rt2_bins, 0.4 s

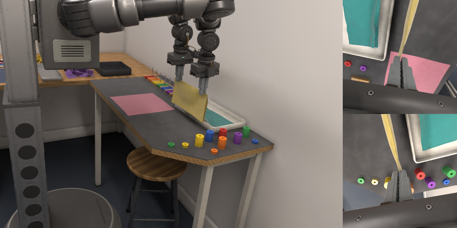R 544 -206 182, 5 1 -100, 99 9 5, 2. L 529 -23 181, 5 0 -100, -100 -8 -5, 2. Base. Camera -95 -1162 563, 43 81 -40, 90 -43 10

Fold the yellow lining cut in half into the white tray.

0 172 137 128 131 99 129 255 171 138 128 130 100 129 255 128 128 128
